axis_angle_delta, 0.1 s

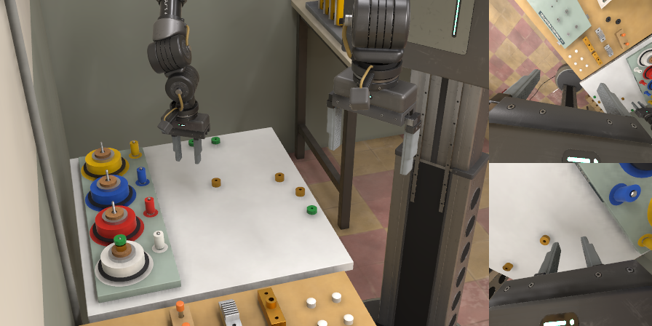R 314 -496 78, 0 -1 -100, 35 -94 0, 40. L 603 142 468, 0 0 -100, 0 -100 0, 110. Base. Camera 1431 542 1041, -66 -51 -54, -60 80 -3

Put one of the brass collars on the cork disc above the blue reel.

right position: -1.9 4.0 -1.9; rotation: 0.94 0.24 0.24 0.3
left position: 0.0 0.0 0.0
base: 0.0 0.0 0.0
